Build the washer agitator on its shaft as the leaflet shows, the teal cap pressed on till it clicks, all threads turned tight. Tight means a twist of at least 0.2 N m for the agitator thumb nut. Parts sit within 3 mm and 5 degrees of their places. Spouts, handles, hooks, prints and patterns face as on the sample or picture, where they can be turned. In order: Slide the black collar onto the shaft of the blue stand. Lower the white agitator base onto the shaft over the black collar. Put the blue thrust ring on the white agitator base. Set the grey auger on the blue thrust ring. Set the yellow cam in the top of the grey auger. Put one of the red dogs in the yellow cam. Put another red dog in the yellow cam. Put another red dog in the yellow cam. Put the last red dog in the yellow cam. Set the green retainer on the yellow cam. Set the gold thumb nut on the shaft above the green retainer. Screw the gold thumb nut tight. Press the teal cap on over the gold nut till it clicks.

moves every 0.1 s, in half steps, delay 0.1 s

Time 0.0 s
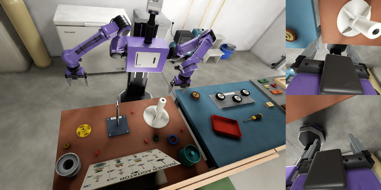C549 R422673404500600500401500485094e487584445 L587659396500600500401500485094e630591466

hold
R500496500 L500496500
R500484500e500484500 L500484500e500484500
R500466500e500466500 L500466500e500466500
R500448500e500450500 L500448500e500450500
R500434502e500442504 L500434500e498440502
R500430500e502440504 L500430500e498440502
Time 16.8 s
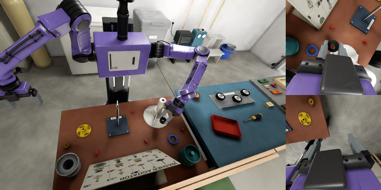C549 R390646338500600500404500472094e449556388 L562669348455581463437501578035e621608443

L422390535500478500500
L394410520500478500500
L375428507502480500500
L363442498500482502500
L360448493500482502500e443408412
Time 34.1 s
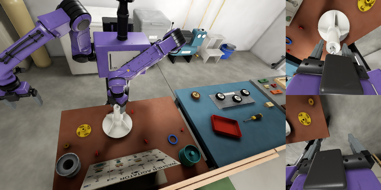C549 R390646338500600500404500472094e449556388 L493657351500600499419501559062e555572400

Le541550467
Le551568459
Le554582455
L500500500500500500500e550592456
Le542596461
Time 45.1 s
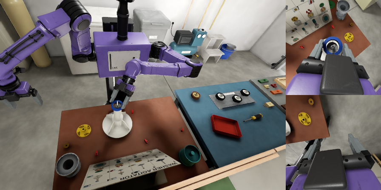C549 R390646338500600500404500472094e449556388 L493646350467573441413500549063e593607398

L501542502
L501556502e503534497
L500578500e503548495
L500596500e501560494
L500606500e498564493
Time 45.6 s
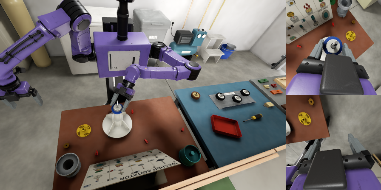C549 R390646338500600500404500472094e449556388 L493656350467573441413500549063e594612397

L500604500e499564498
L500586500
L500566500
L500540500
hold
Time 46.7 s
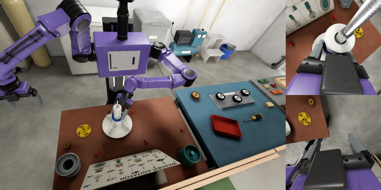C549 R390646338500600500404500472094e449556388 L493675350467573441413500549072e593624397

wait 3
R502500500
R507504498502496499500
R518510492507492498500
R534518488512486495500e488502491
R554526482516478492500e482502488
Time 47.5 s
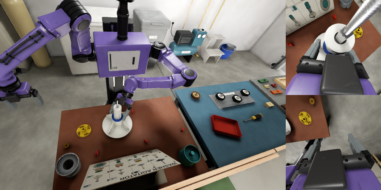C549 R391646338501600501405501470094e449556388 L493675350467573441413500549081e593624397

R573532476521470489500e477502486
R591536472524464485500e472506479
R610538471528456484500e469508476
R624538470529452482500e463510473
R638532471529448482500e460512470
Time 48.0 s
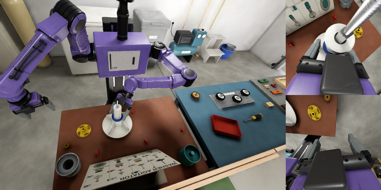C549 R405652334506599516413513453094e445557384 L493675350467573441413500549081e593624397

R648526474529444482500e455514467
R655516478525444481500e449516465
R657506480521444482500e441522461
R652496483516448483500e436526460
R641486485512450486500e430532458
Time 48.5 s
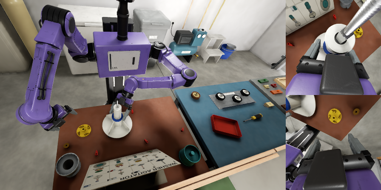C549 R437657328507592539440535428094e437560378 L493675350467573441413500549081e593624397

R625478487507456489500e422538457
R600472485500462492500e418544458
R573466480493468496500e410552462
R544462469484476498500e407556466
R520458458475484500500e406560471
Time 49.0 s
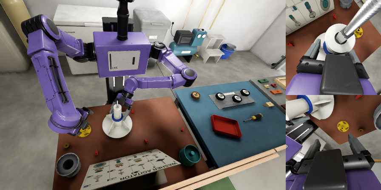C549 R458653325500591542465539415094e422567370 L493675350467573441413500549081e593624397

R501454445469494501500e409562478
R485448435465504502500e415562486
R470444429463512501500e421558494
R460442429461518501500e428554499
R452444433463520499500e436548503
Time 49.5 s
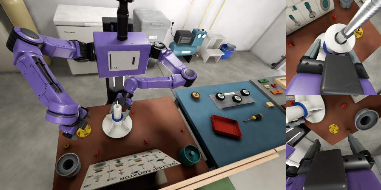C549 R457643314498597522466520408094e405579365 L493675350467573441413500549081e593624397

R450450441467522500500e445542505
R454456450473520500500e457534506
R462466462480518499500e470524505
R471476475486512499500e478516505
R483486486492508500500e487510503
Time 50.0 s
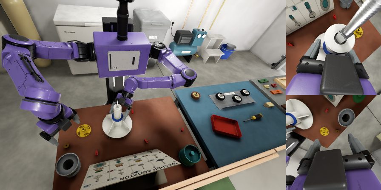C549 R449635304500600504454503411094e395587366 L493675350467573441413500549081e593624397

Re494506501
hold
hold
hold
R503526497500500500460 L513488524
R504554491500500500460 L526474545
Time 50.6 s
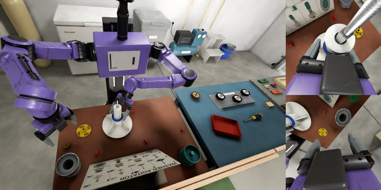C549 R447633302500600500451500413094e393588366 L493675350467573441413500549081e593624397

R506592483500500500460 L545460568500502498500
R509616478500498500470 L559456578503502495500e562468552
R508632475 L585464568513508487500e570460570
R508640475e506552475 L607478550526514479500e574458588
R508636475498500500500e510554476 L624488534533518473500e575456592
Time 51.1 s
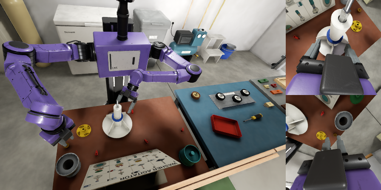C549 R448650299500600501452500413024e394594363 L501669361468575442413501550081e602619404

R507630479 L630494525538520470500e563462591
R506608485 L631494521538520470500e546470581
R504584491 L632494517540522469500e535474568
R501552496 L632494517540522469500e531480561
R500528498 L634494518540522469500e519482548
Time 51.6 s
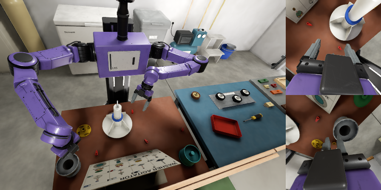C549 R449672296500600500452500412024e396603359 L523668366476590462420504560081e614613421

R500512500 L634494518540522469500e517484541
L632494517538520468500e510484529
R500502500 L614494515535518473500
L592494512528514478500
L558496506518510486500
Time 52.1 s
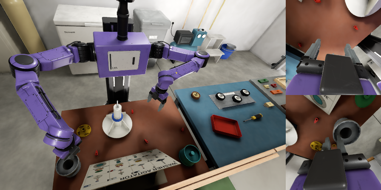C549 R449677295500600500452500413024e397604358 L551667369494599491431502572081e617610429

L532498504
hold
hold
hold
hold
